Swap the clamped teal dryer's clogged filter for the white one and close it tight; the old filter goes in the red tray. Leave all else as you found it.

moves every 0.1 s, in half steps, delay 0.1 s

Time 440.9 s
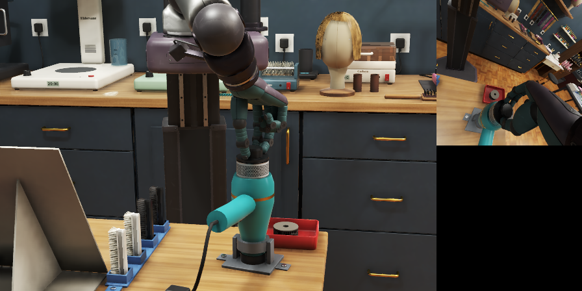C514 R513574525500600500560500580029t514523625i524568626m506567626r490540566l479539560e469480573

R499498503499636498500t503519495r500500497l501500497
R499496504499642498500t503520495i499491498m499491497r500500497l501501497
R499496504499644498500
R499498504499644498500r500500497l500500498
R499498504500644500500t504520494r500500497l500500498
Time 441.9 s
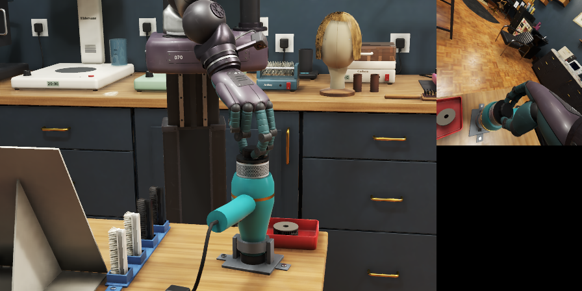C514 R512574525501600501549500413026t513525624i524566625m506565625r490540558l479540552e467452592

R501496502499644503500t506520495r499501499l500501499
R501496502499644503500
R501498504501642502500
R503498503501642502500m500494498r500502499
R503498503503642501500
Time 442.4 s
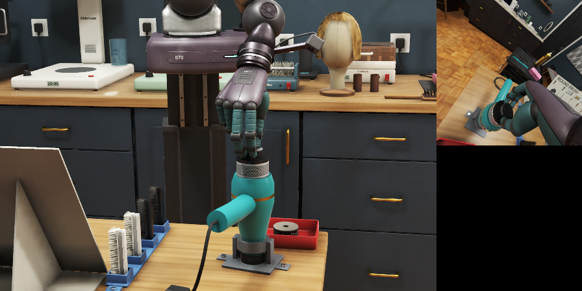C514 R512574525501600499461500408026t514524624i524565625m506564625r490542556l478542551e491451592

R503498503502644499500
R505498503502644499500
R505498503500644500500t506522494
R503498501500642500500
R502498499500638500500
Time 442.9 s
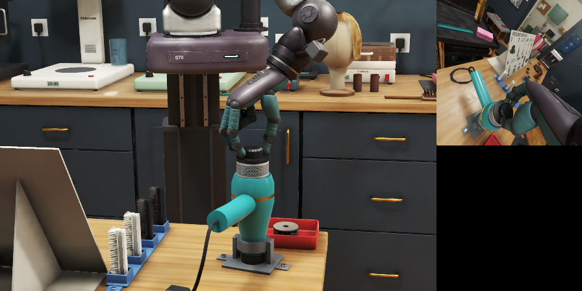C514 R512574525500600500400500494026t514525624i524566625m506565625r490543555l478542550e499464582

R502498499502618499500
R499498498502590499500
R499498498500556500500t505520494i498490497m500491496
hold
hold
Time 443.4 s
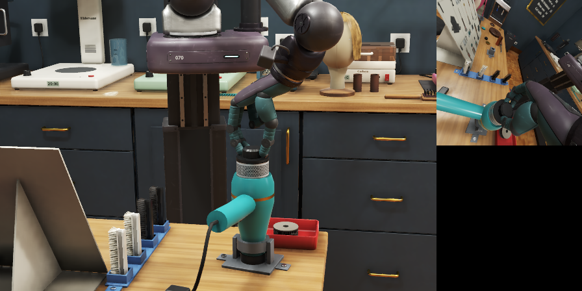C514 R513574525500600500422500562026t515526624i524567625m506566625r490543555l478542550e499477575

R497498499499502498500
Rt503519494m500492497
hold
Rt501510498i499495499m500496499
R497498499498496501500t501500500i500500501m500499500
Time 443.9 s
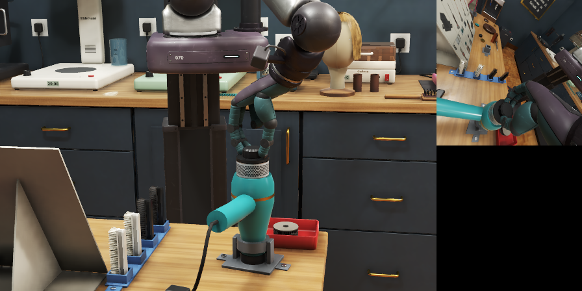C514 R513574526500600501427500568026t516526624i523567625m506566625r490543555l478542550e498478575

R497496499498492501500t500498500i500502500m500502500
R497496499498490501500t500496500i500504500m500504500
R497496499499480498500t500491500i500509499m500510500r500499502l500499501
R498498501499462498500m500511500r500498506l501498505
R499498503499434498500t500495500i500505500m500507500r500499504l500499504
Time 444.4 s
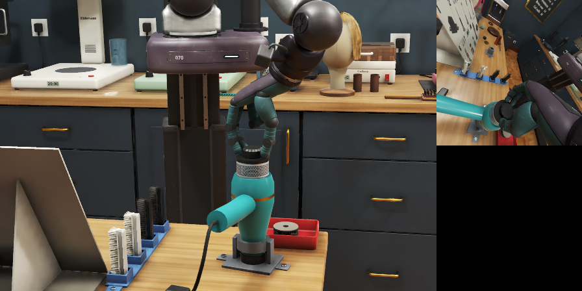C514 R512574525500600500422500563040t516519624i523575625m506574625r490542557l478541551e499477575

R499496504500404500500t499499500i500501500m500502500r500497504l501498504
R499496504500380500500r500499505l500499504
R501496502500368500500l501499504
R499498503500364500500r500501503
R499498503498364501500r500500502
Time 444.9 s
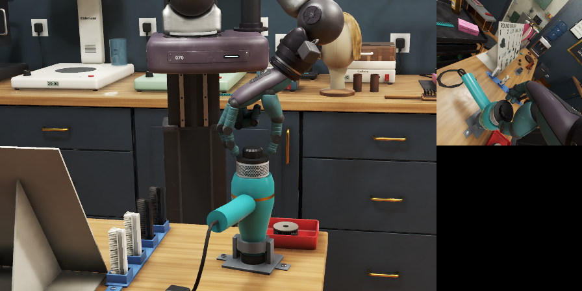C514 R512574525501600500400501495047t515516624i523577625m506578625r490540564l479539558e498466581

R499498503498364501500l500500501
R499498504498364501500e461438544
R499498504500364500500
R499498504500364500500
R499498504500362500500
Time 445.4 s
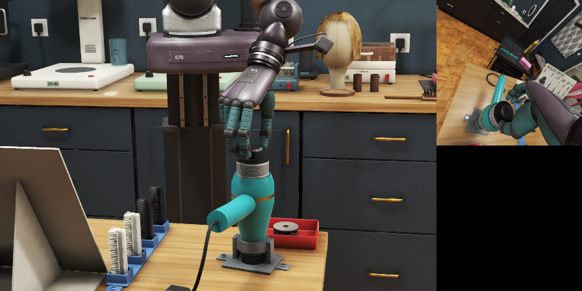C514 R513573524500600500448500415047t515516624i523577625m506578625r490540566l479539560e491452590

R498498507500362500500
R496500508502364499500
R495500506502364499500
R493500504501364497500
R492498500499364498500e386552479
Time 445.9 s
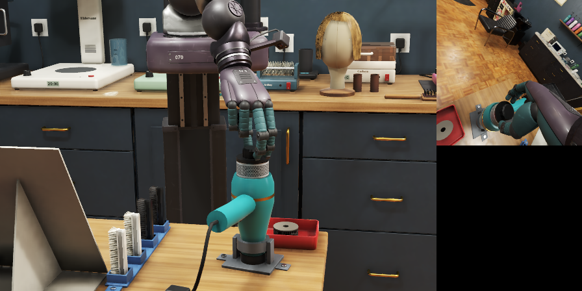C514 R514574525499600501542501409047t515516624i523577625m506578625r490540566l479539560e475449593

R491496499499364498500e420560471
R493496498499364496500e453566463
R495498497499364498500
R495500497499364498500
R495500497499364498500
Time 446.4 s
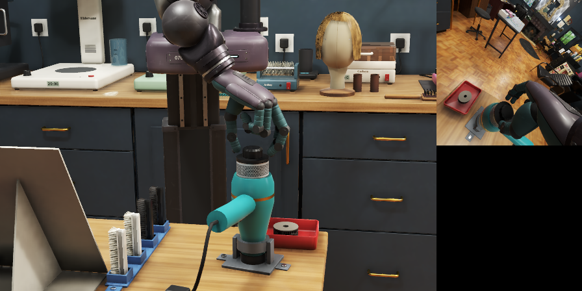C514 R513573526499600500599501483047t515516624i523577625m506578625r490540566l479539560e459460587

R495500497502364499500
R496500499502364499500
R497500499500366500500
R497500499500378500500
R500500500501400502500
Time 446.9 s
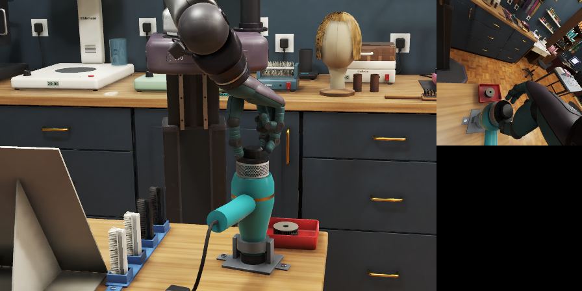C514 R512574525500600499570500572046t515516624i523577625m506578625r490540566l479539560e466477575

R500500500503432501500
R500500500503462501500
hold
hold
hold
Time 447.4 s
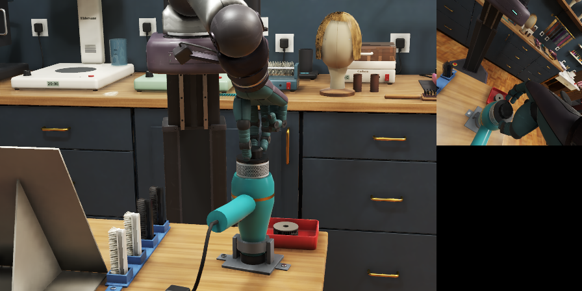C514 R512574525500600500537500593046t515516624i523577625m506578625r490540566l479539560e475485571

hold
R499498503500506500500t500512500i500488500m500488500
R499498503500514500500
R499498503498526501500t500511500i500488500m500487500
R499498503497540499500t500498500i500498500m500494500
R499498503497560499500t501506498i500497499m500497498r500500499
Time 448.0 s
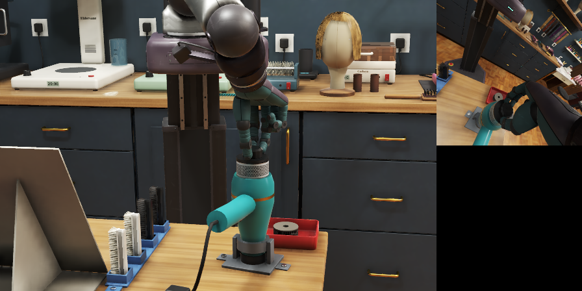C514 R513574525500600500545500589028t514524625i524567626m506567626r490540566l479539560e474484571

R498500501499580498500t502515496i499494498m500495497r500500497l501501498
R498498501500606500500t503522494i498491497m500492496
R499498503499624498500t503520495r500500497l501500497e439428545
R499496503499636498500t503520495i498489497m500491497r500500497l500500497
R499496503499640498500r500500497
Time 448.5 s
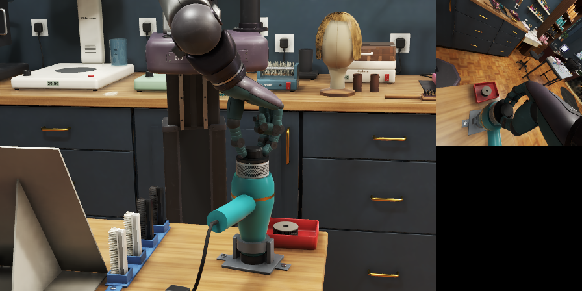C514 R513574525500600500590500543026t514525624i524566625m506566625r490540563l479539557e463475577

R499498503499642498500r500500497l500500498
R499498503500644500500r500500497l500501498
R499498503500644500500
R499498503500644500500t504521494i499491498m499492497r500501498l500501498
R499498503498642501500
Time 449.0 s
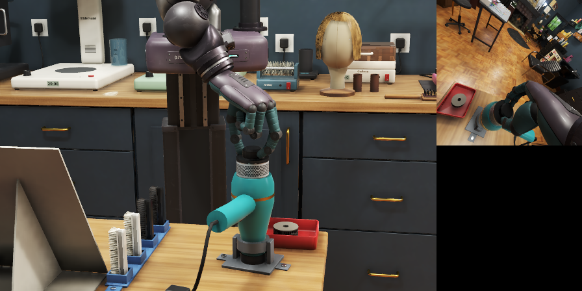C514 R513574525500600501590500455026t514525624i524566625m507566625r490540559l479540554e459459588

R499498504498642501500e607450521
R501498504498642501500r499501499l500501498
R501498502498642501500e648474512
R500496500499642503500
R500496500499642503500t505520495r500501499
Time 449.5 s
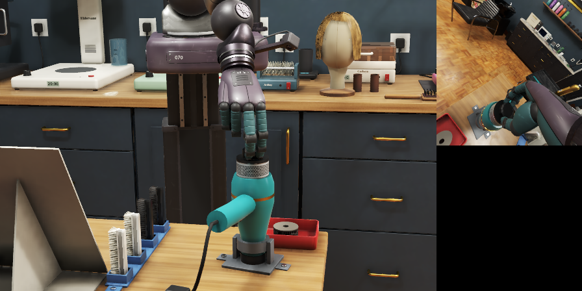C514 R512574525501600500500500400026t514525624i524566625m506566625r490542557l478542551e479449593

R501498502501642502500
R503498503501642502500
R503498503503642501500
R503498503502642499500
R503498503502642499500t505522494r500501500
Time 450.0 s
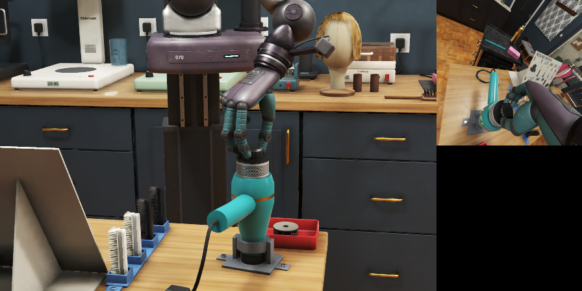C514 R512574525500600499421500438026t514524624i524565625m506565625r490542556l478542551e496454589

R503498501502642499500
R503498501502642499500
R502498499500638500500
R502498499500616500500
R502498499500588500500i498490497e480564464
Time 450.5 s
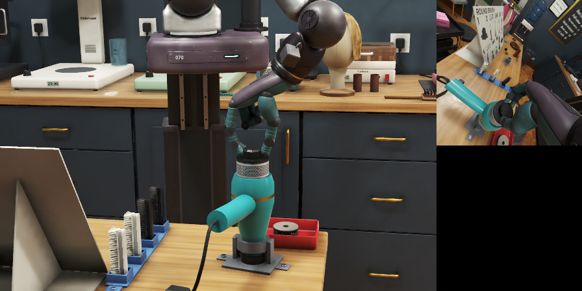C514 R512574526500600500409500542026t515525624i524566626m506565625r490543556l478542551e500470579

R501498497500554500500
R499498498
hold
hold
hold
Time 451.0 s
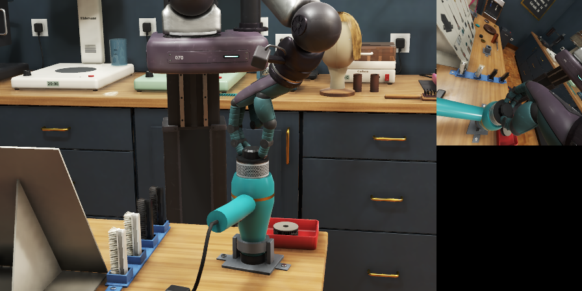C514 R513574525499600500427500568025t516526624i524566626m506566625r490543556l478542551e498478574

R498498501499498498500t502515496i498491498m500494498
R498498501499494498500t501505499i499497499m500498499
R498496501499492498500t500499500i500501500m500501500
R498496501500488500500t500497500i500503500m500503500
R498496501500472500500t500495500i500504500m500504500
R498496501500450500500t500490500i500510500m500511500r500498503l500499504
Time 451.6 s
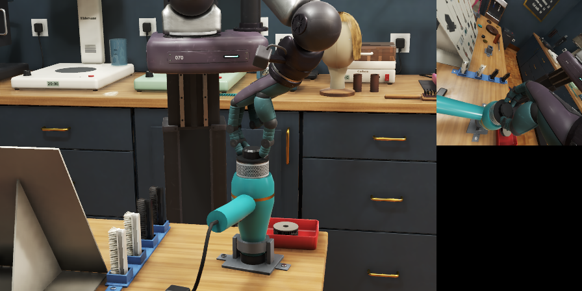C514 R513574525500600500424500565030t515524624i524569626m506568626r490543556l478542551e497477575

R499498503500418500500t500493500i500508499m501511499r500497504l500499503
R499496503500392500500t500496500m501506500r500498507l501498506
R499498504500374500500i500501500m501500500l500500503
R499496503500366500500m500498500r500500504l500500503
R499498503500364500500i500499500r500500502l500500502
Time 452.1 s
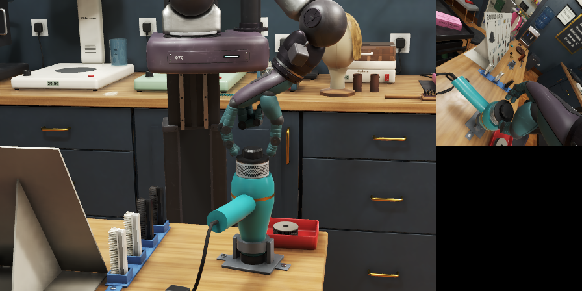C514 R513574525500600500401500514047t515516624i524578625m507579625r490540563l478540556e498468579

R499498503498362501500r500500502
R499498504498362501500r500500502e462432546
R499498504500362500500l501500501
R499498504500364500500
R497498505500364500500
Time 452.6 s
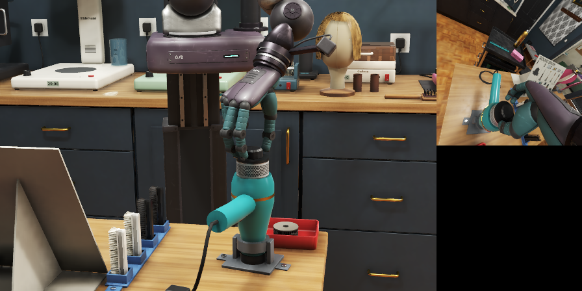C514 R513574524500600500433500426046t515516624i524577625m506577625r490540566l478540558e491454588

R497498505499364498500l500499501
R498498507500364500500
R496500508502364499500
R495500506500364500500
R492498502499364498500e386546484
